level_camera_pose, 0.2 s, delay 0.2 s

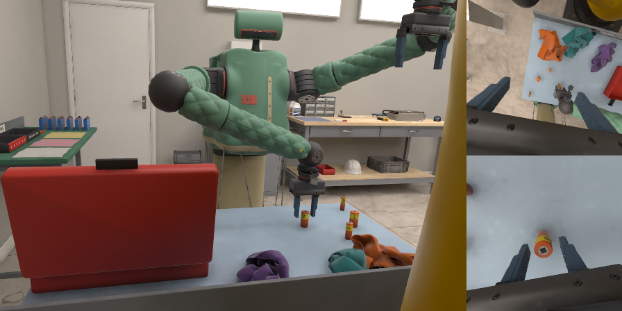R 265 455 1129, 0 100 0, -98 0 -21, 50. L 488 -48 950, 0 100 0, -97 0 -22, 110. Base. Camera 504, 1 22 97, 100 -4 0
R566614532500600500402500479050 L622488487500600500403500478110 B500500500

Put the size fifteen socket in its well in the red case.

R566614532500600500402500479010
